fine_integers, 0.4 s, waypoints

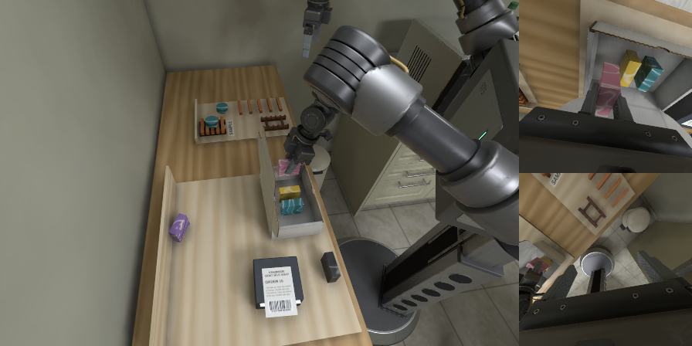R 578 -268 1261, 0 0 -100, 0 -100 0, 110. L 517 73 1035, 26 16 -95, -53 85 0, 25. Base. Camera 398 598 1680, 24 -57 -79, -92 -39 1
57758,-26778,126107,-31415,2,9,11000,51702,7325,103459,-7863,27344,1210,2468,0,0,0

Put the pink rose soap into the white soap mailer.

57769,-26795,126092,-31413,6,14,11000,51636,7117,100162,-7748,27375,1193,1568,3,0,0
